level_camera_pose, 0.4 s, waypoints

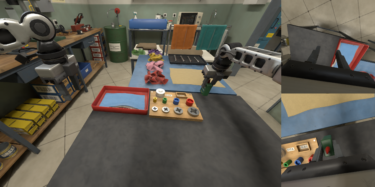R 378 346 499, 2 98 19, 100 0 -9, 30. L -253 246 311, 1 100 0, 10 0 99, 50. Base. Head 0 39. Camera 438, 0 63 78, 100 0 0
R595587375502598519600500491030 L437561328501600500510500599050 B500500500 E500500

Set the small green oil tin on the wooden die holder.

R584586375493598518593500538027
